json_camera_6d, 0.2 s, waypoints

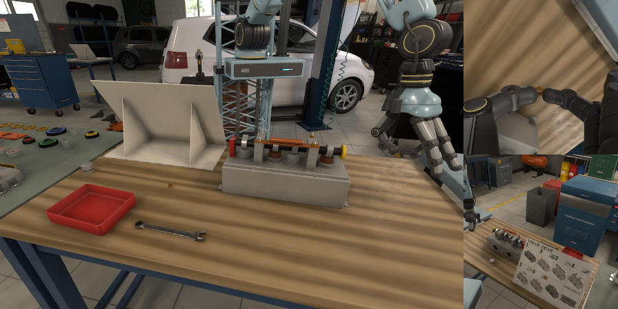R 451 0 606, 6 93 36, 43 30 -85, 6, tips 0 -17 158, 30 107 171, 0 12 160, -30 98 175. Base. Camera 394, 0 -88 -47
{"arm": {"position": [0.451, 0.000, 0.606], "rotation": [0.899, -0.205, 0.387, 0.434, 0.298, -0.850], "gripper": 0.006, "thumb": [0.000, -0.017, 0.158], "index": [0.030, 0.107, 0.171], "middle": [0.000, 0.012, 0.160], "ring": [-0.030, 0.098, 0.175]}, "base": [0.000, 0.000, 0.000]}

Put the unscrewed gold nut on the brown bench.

{"arm": {"position": [0.460, 0.018, 0.616], "rotation": [0.900, -0.205, 0.384, 0.430, 0.285, -0.856], "gripper": 0.000, "thumb": [0.000, -0.014, 0.157], "index": [0.030, 0.110, 0.169], "middle": [0.000, 0.007, 0.157], "ring": [-0.030, 0.099, 0.174]}, "base": [0.000, 0.000, 0.000]}
